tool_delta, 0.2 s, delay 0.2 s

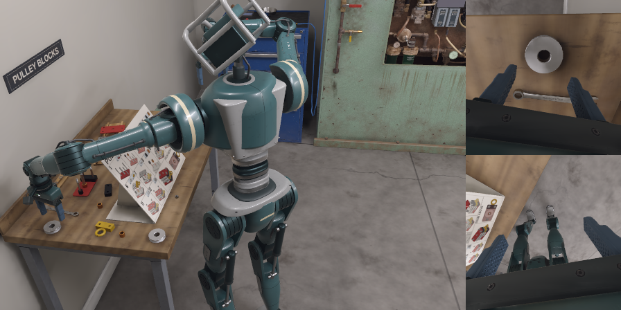R -105 692 1606, 0 100 0, 82 0 57, 110. L -684 990 1131, 0 100 0, -92 0 40, 74. Base. Camera 1042, -2 56 83, 100 4 0

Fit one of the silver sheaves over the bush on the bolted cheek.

R500500500 L521496506500500489500 B500500500
